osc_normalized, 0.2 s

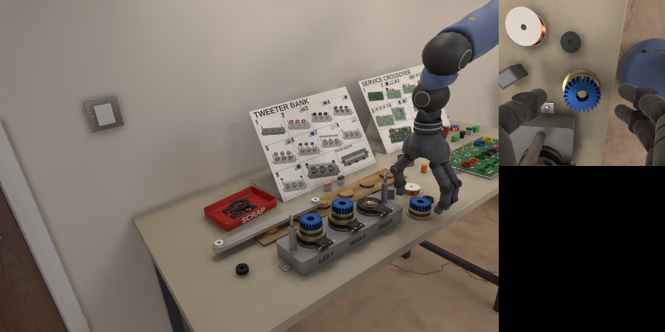R 591 -206 917, -1 0 -100, -98 17 1, 92, tips 0 -58 177, 15 57 178, -15 57 178. Base. Camera 296 594 1382, 71 -58 -40, -66 -74 -11

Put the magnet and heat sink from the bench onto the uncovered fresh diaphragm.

[0.004, 0.001, -0.125, 0.000, 0.000, 0.000, 0.03, 0.000, 0.011, 0.000, 0.000, -0.035, 0.000, 0.000, -0.035, 0.000, 0.000, 0.000, 0.000]
